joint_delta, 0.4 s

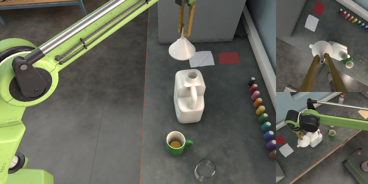R joints -46 48 86 0 90 4, 699 671 382, -1 0 -100, 66 -75 -1, 15. Torso joints 307. Camera 613 -4 921, -12 57 -81, 99 6 -11

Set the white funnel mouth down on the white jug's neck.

R551428524499499470485
